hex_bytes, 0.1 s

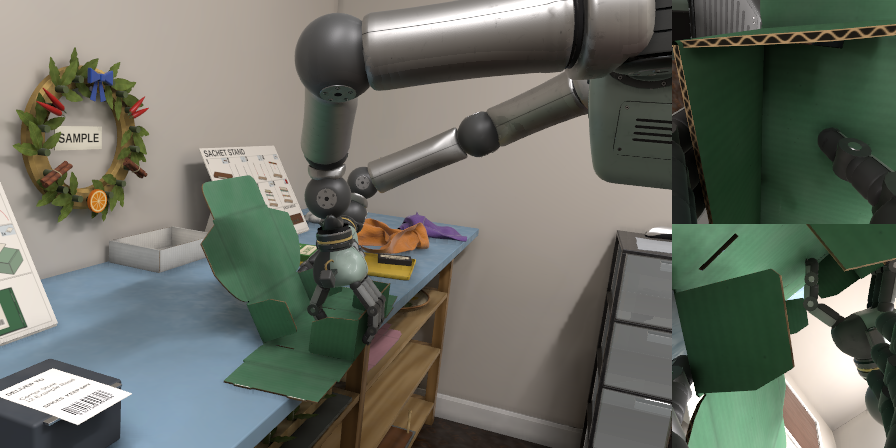R 1 306 1155, -22 33 -92, 75 -54 -37, 124, tips 0 -72 144, 23 70 146, 0 70 146, -23 70 146. L 54 363 974, 24 97 -2, -93 24 29, 50, tips 0 34 144, 23 -35 147, 0 -34 147, -23 -34 147. Base. Camera 391, 2 18 98, 100 -8 0

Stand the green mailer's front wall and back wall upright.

8218227E67C287A77B051800800800800800800800800800800800800800800800800800800730800800800800800800800800800800800800800800800
